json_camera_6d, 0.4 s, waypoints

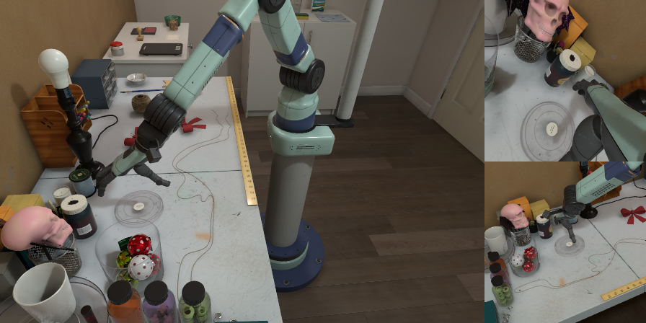R -279 78 825, 3 79 62, -99 12 -10, 96, tips 15 -36 106, 21 129 108, 4 130 109, -12 130 105, -29 120 89. Camera 1394, 4 -79 -61
{"arm": {"position": [-0.279, 0.078, 0.825], "rotation": [0.157, 0.606, -0.779, -0.987, 0.122, -0.104], "gripper": 0.096, "thumb": [0.015, -0.036, 0.106], "index": [0.021, 0.129, 0.108], "middle": [0.004, 0.130, 0.109], "ring": [-0.012, 0.130, 0.105], "little": [-0.029, 0.120, 0.089]}}

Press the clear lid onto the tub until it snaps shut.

{"arm": {"position": [-0.279, 0.096, 0.842], "rotation": [0.149, 0.608, -0.780, -0.988, 0.132, -0.086], "gripper": 0.096, "thumb": [0.015, -0.036, 0.107], "index": [0.021, 0.129, 0.107], "middle": [0.004, 0.130, 0.109], "ring": [-0.012, 0.131, 0.105], "little": [-0.031, 0.125, 0.083]}}
